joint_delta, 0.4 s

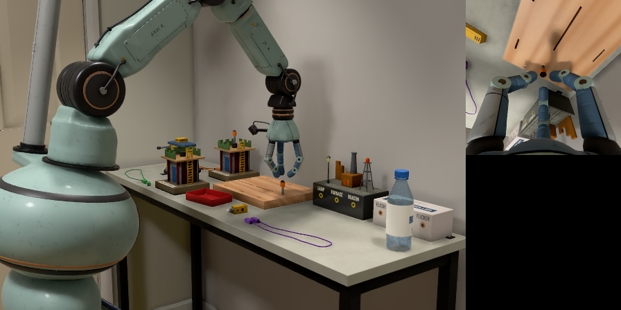R joints -2 35 94 0 40 1, 510 18 775, 0 0 -100, 100 2 0, 25, tips 0 -20 146, 18 10 146, -18 11 146. Torso joints 189. Camera -487 -1235 1121, 54 82 -18, 83 -55 -1

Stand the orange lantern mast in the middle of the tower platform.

R500517499499483501499t500502500i498499500m502499500
